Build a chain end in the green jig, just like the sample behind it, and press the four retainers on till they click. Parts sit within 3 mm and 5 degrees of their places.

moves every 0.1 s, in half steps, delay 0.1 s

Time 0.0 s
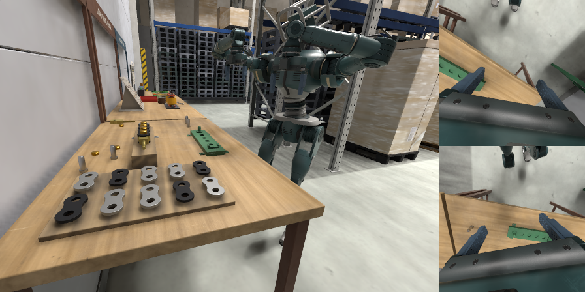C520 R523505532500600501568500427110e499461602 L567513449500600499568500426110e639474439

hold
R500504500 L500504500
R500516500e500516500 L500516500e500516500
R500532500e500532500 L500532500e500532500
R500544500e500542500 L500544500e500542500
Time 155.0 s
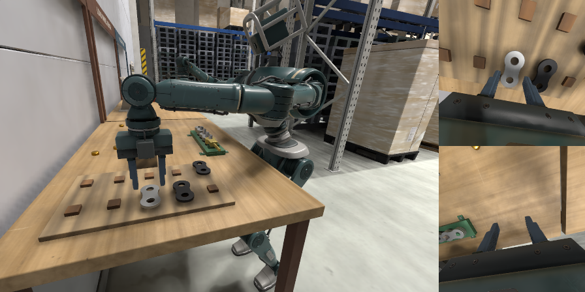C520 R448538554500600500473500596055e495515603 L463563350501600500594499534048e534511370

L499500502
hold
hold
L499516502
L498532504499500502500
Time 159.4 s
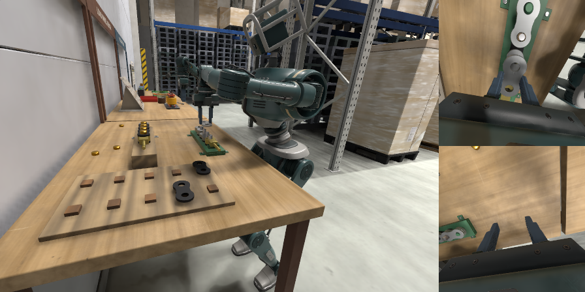C520 R448538554500600500473500596055e495516603 L487553472500600500595500532034e510505401

L499518502
L501506498
hold
hold
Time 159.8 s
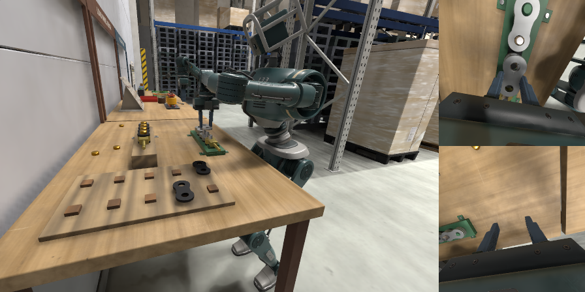C520 R448538554500600500473500596055e495516603 L487556472500600501595500532034e510507401

hold
L500508496
L502518492499500502500
L502520492
L502516496
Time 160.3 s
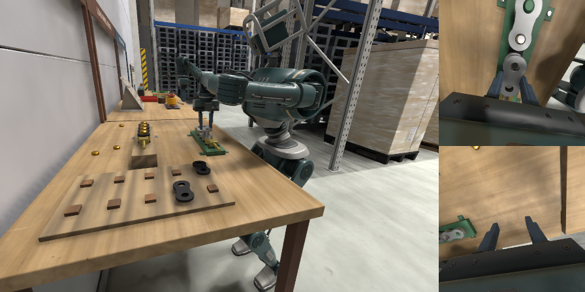C520 R448538554500600500473500596055e495516603 L487558471500600500595500532034e511508400

L500518500
L500522500
L500522500
L500518500
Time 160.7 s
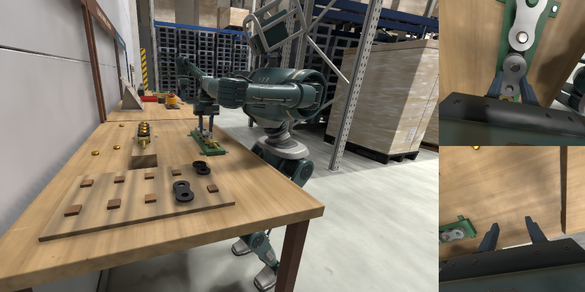C520 R448538554500600500473500596055e495516603 L487563470499600500595500532034e511511399

L500510500
hold
hold
L500506500500500500514
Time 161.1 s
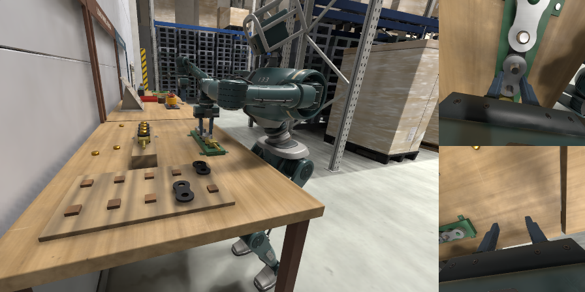C520 R448538554500600500473500596055e495516603 L488564470499600500595501532034e511511399

hold
hold
hold
L500488500
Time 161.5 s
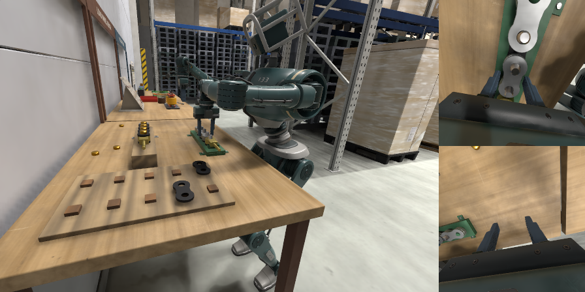C520 R448538554500600500473500596055e495516603 L488565471499600500595501532048e511511399

L500470500
L499452493
L500438480
L502448457
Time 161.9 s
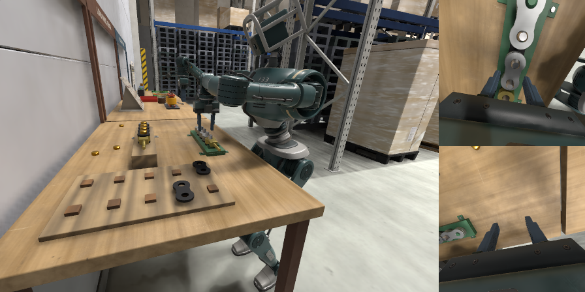C520 R448538554500600500473500596055e495516603 L487557469499600500595501532048e511508399

L504476425501500498500
L505496403
L505504399
L504506401
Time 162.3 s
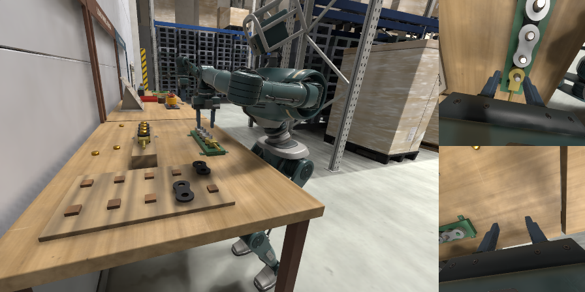C520 R448538554500600500473500596055e495516603 L488552452499600501595500532048e518506387

L502506400
L503506398
L505506399498498499500
L505504399
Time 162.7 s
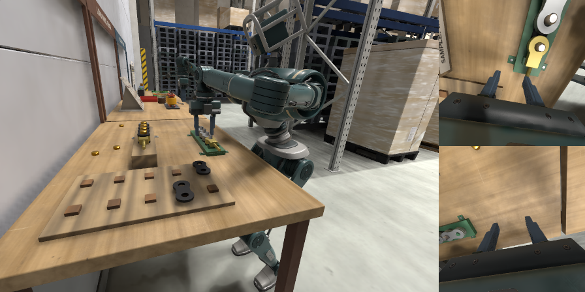C520 R448538554500600500473501596055e495516603 L489554430500600500595500532048e532508372

L505504399
L505506399
L502506400500500500500
L503510409e556500475
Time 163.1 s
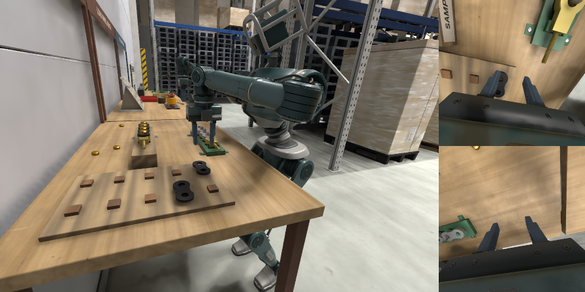C520 R448538554500600500473501596055e495516603 L490555404500600500594500533048e549511361

L503520422
L503530446
L501534474
L499524493
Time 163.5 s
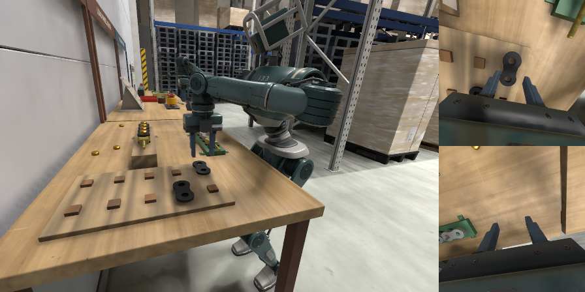C520 R448538554500600500473500596055e495515603 L490561392500600500594500533048e556512358

L501510498500498500500
hold
hold
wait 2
L497516501
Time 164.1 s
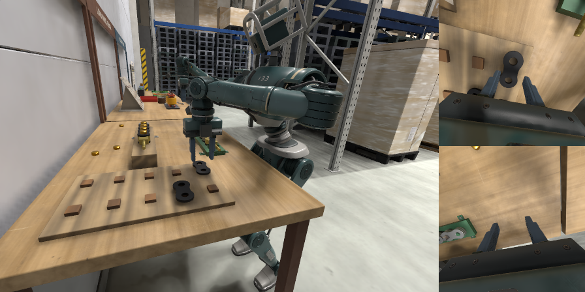C520 R448538554500600500473500596055e495515603 L490562392500600500594500534048e556513358

L494530499
L496534500
L500528500
L500516500
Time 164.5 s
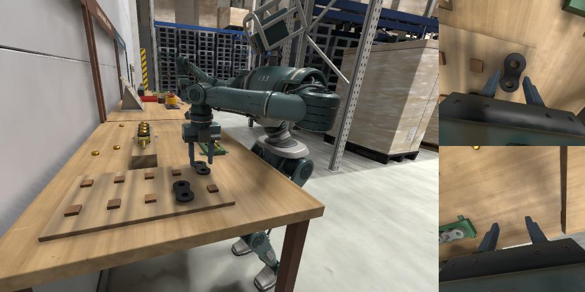C520 R448538554500600500473500596055e495515603 L489568392501600500594500534048e556516358

L500506500
hold
L500500500500500500460
L500500500500500500460
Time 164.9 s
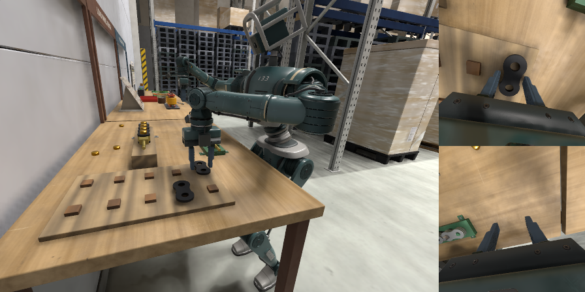C520 R448538554500600500473500596055e495515603 L489569392500600500594500534048e556516358

L500500500500500500460
L500500500500500500464
hold
hold
L499480502
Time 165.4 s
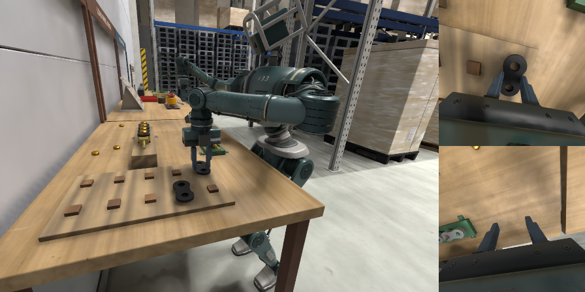C520 R448538554500600500473500596055e495515603 L489569392500600500594500534034e556516358

L499462506
L497454530
L496456556
L492468578
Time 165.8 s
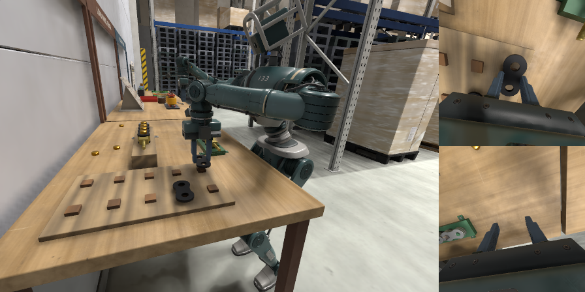C520 R448538554500600500473500596055e495515603 L489563395500600500594500534034e554514359

L492480593500502500500
L493486600
Re498500499 L493486600e437486537
L494486599
